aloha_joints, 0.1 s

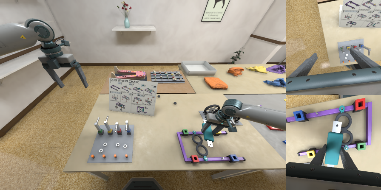R joints 72 77 -95 120 -106 72 -117, 442 -444 82, 0 0 -100, 29 96 0, 51. L joints 114 59 -100 101 -76 98 -138, 572 390 384, 0 0 -100, 0 -100 0, 128. Torso joints 805. Base. Head 0 43. Camera 138 -1 710, 73 0 -68, 0 -100 0
[1.993, 1.028, -1.752, 1.765, -1.323, 1.705, -2.408, 1.00, 1.251, 1.342, -1.655, 2.094, -1.845, 1.263, -2.045, 0.40, 0.805, 0.000, 0.000, 0.000, -0.002, 0.747]

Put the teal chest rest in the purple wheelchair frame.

[1.992, 1.027, -1.753, 1.762, -1.324, 1.704, -2.409, 1.00, 1.212, 1.475, -1.679, 2.143, -1.864, 1.203, -2.376, 0.32, 0.805, 0.000, 0.000, 0.000, -0.001, 0.747]
